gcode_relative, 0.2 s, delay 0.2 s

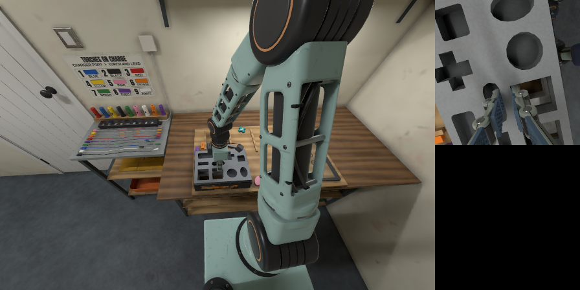R 360 94 102, 0 -1 -100, -100 0 0, 14. Base. Camera -5 129 724, 62 -4 -78, -7 -100 0

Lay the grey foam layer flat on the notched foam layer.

G91 G1 X0.4 Y0.7 Z-7.8 A0.0 B0.0 C0.0 S9.0
